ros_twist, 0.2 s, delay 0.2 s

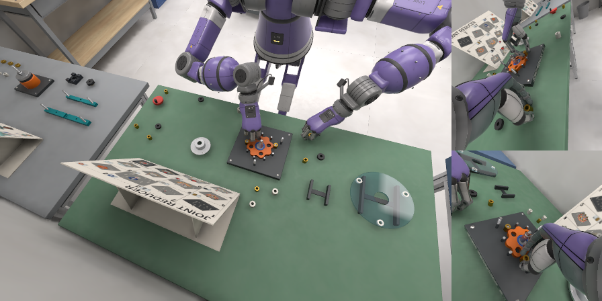R 458 31 41, -4 -2 -100, 91 42 -5, 11, tips 15 33 125, 25 58 125, 6 60 126, -10 42 56. L 378 236 19, 0 0 -100, -65 76 0, 15, tips 15 -31 124, 24 -61 126, 6 -63 125, -10 -40 66. Base. Camera 876 135 696, -42 -24 -88, -36 93 -8

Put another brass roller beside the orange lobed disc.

right_twist: {linear: {x: 0.008, y: -0.036, z: 0.094}, angular: {x: 0.00, y: 0.00, z: 0.00}}
right_gripper: {position: 0.019}
right_thumb: {thumb_x: 0.000, thumb_y: 0.007, thumb_z: 0.000}
right_index: {index_x: -0.003, index_y: -0.006, index_z: 0.000}
right_middle: {middle_x: 0.000, middle_y: -0.006, middle_z: 0.000}
right_ring: {ring_x: 0.000, ring_y: -0.008, ring_z: 0.018}
left_twist: {linear: {x: 0.000, y: 0.000, z: 0.000}, angular: {x: 0.00, y: 0.00, z: 0.00}}
left_gripper: {position: 0.000}
left_thumb: {thumb_x: 0.000, thumb_y: -0.006, thumb_z: -0.002}
left_index: {index_x: 0.000, index_y: 0.010, index_z: -0.002}
left_middle: {middle_x: 0.000, middle_y: 0.006, middle_z: 0.000}
left_ring: {ring_x: 0.000, ring_y: 0.000, ring_z: 0.000}
cmd_vel: {linear: {x: 0.000, y: 0.000}, angular: {z: 0.00}}
